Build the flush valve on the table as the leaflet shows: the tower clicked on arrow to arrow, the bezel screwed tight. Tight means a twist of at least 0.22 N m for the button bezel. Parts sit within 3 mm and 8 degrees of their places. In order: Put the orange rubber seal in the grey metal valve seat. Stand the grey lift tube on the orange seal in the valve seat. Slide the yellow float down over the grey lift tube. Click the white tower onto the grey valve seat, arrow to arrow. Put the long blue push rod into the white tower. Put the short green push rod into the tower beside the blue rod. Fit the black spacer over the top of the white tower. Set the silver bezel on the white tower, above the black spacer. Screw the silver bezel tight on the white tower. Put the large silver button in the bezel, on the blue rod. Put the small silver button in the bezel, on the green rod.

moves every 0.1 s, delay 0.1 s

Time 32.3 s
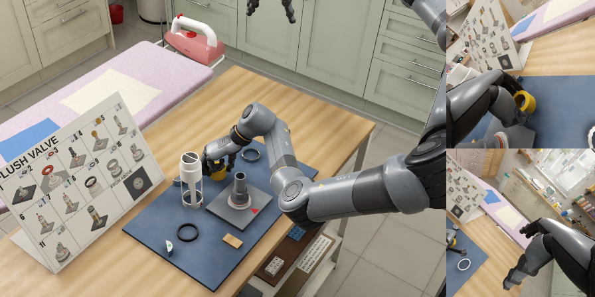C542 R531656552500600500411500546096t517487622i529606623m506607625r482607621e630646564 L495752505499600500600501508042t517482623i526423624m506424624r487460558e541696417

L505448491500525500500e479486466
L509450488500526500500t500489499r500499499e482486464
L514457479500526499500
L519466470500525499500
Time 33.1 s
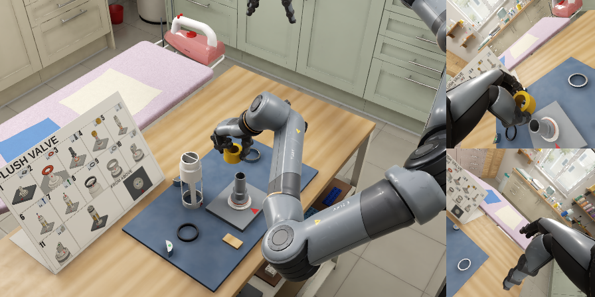C542 R531656552500600500411500546096t517487622i529606623m506607625r482607621e630646564 L507722485499600500579501438043t516483624i526423625m506424624r486457556e531686379

L507513489r500501502
L502506497500502499500r500501503
Lt500494499
hold
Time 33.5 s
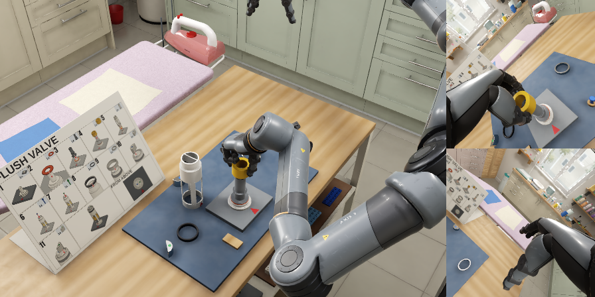C542 R531656552500600500411500546096t517487622i529606623m506607625r482607621e630646564 L511726479499600500569501427044t517483624i526422625m506424625r487458558e533685370

L500500500499500500500t500495499
L499504500i500503499
L499508501499500499500t501493499i500504499m500504499r500500499
L499510501t501491499i500505500
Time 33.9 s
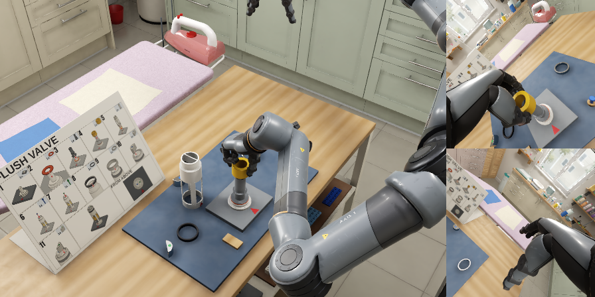C542 R531656552500600500411500546096t517487622i529606623m506607625r482607621e630646564 L511727479499600499569500427043t517483623i526423625m506424625r487458559e533685370

L499509501t501488499i500506500m500506499r500499498
L500511500t501488498
L500514499t501490499i500505499m500505499
L500519499t501493499i500504499m500503499r500500499
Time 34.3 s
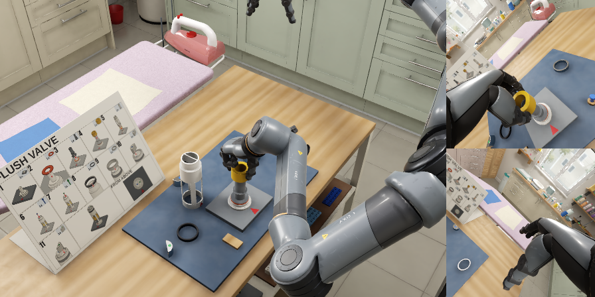C542 R531656552500600500411500546096t517487622i529606623m506607625r482607621e630646564 L511732480500600499569499427042t517482624i526423625m506424625r486457557e533687371

L501522500t500495499i500503499
L500521500t500496500i500502500m500502500r500501501
L500518500r500501502
L500510500t501492499i500504500m500503499
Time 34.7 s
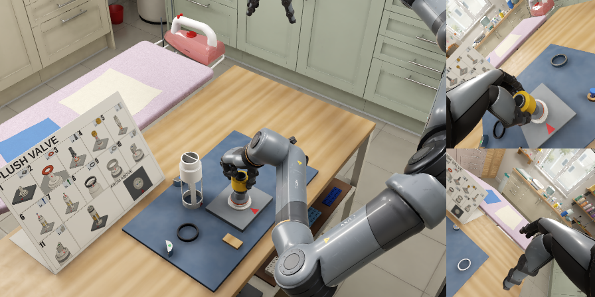C542 R531656552500600500411500546096t517487622i529606623m506607625r482607621e630646564 L511740479500600499569499427043t517483623i526423624m506424625r486458557e536690371

Lt501491499m500504499
L500500500t501492499r500499499
Lt501494499
Lt500496500i500503500m500502500r500500499
Lt500498500i500501500m500501500r500501501
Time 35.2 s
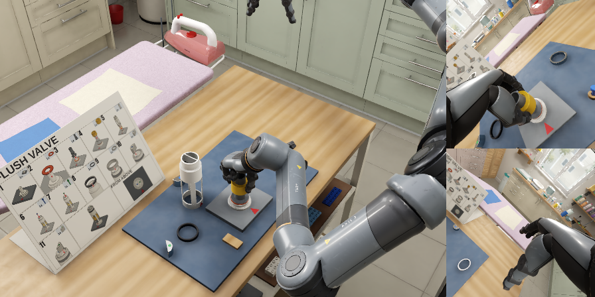C542 R531656552500600500411500546096t517487622i529606623m506607625r482607621e630646564 L511743479500600499569499427043t517483624i526423625m506424625r486457557e536691371

Lt499500500i500499500m500499500
Lt500501500i500498500m500498500
Lt500502500i500498500m500498500
Lt500502500i500497500m500497500
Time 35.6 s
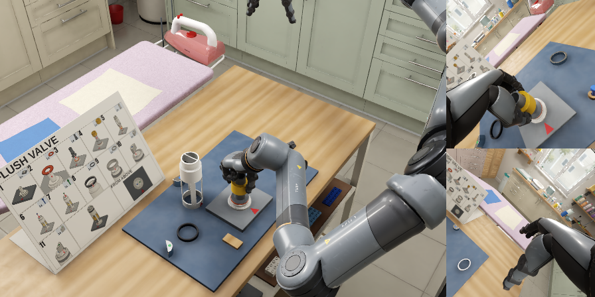C542 R531656552500600500411500546096t517487622i529606623m506607625r482607621e630646564 L511743479500600499569499427046t516485624i526421625m506422625r487458558e536691371

Lt500505500i501494500m500494500r500500501
Lt500505500i500496500r500501504
Lr500501505
Lr500501505
